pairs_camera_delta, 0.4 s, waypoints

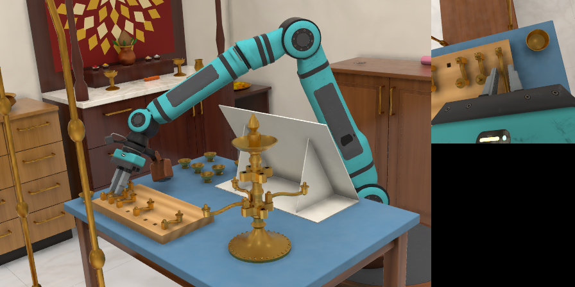R -308 143 1661, -36 92 -13, -68 -17 72, 22. Base. Camera 642, -7 -95 -29

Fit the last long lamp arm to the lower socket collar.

position x=+0 y=+1 z=+0 rotation rx=+0.3 ry=-0.1 rz=+0.3 grip=-21 | base forward=+0 left=+0 turn_left=+0.0
